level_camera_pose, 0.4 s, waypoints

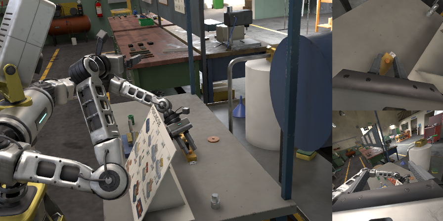R -163 227 1057, 32 7 94, 94 4 -33, 110. L 38 658 1228, 44 75 -50, -75 0 -66, 32. Base. Camera 703, -3 37 93, 100 9 0
R459557514532507594594504467110 L510664557544575450425500434032 B500500500

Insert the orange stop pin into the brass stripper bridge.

L510664557544575450425500434000
